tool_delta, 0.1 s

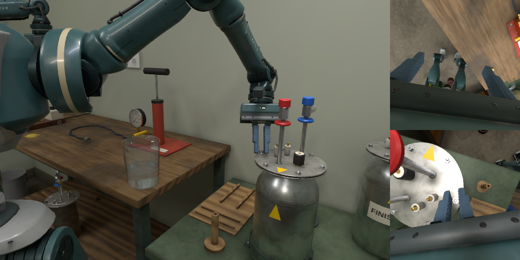R 177 247 643, -4 90 -44, -100 0 9, 14. L -548 55 982, 0 100 0, 99 0 11, 110. Base. Camera 1231, 0 29 96, 100 0 0

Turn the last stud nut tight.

R498494500499500500499 L500500500 B500500500
